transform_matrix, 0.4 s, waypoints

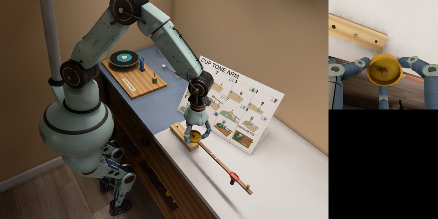R 266 -418 941, -3 -4 -100, -17 -99 5, 57, tips 0 -34 146, 32 21 146, -31 20 146. Base. Camera -219 -906 1716, 41 60 -69, 84 -55 3
matrix: 0.986 -0.165 -0.033 0.266 -0.167 -0.985 -0.042 -0.418 -0.026 0.047 -0.999 0.941; gripper: 0.057; thumb: 0.000 -0.034 0.146; index: 0.032 0.021 0.146; middle: -0.031 0.020 0.146
base: 0.000 0.000 0.000

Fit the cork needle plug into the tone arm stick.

matrix: 0.986 -0.165 -0.033 0.266 -0.167 -0.985 -0.043 -0.418 -0.026 0.048 -0.999 0.941; gripper: 0.042; thumb: 0.000 -0.019 0.142; index: -0.002 0.007 0.130; middle: 0.002 0.007 0.132
base: 0.009 -0.001 0.000
